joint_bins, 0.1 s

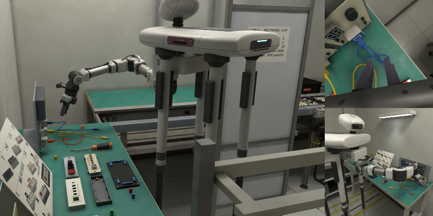R joints 23 101 -98 104 82 -65 50, 749 285 105, 30 21 -93, 57 -82 0, 25. Torso joints 627. Base. Camera -837 1259 677, 63 -72 -28, -75 -66 3

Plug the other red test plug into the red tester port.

129 130 126 133 123 121 160 57 130 128 128 128
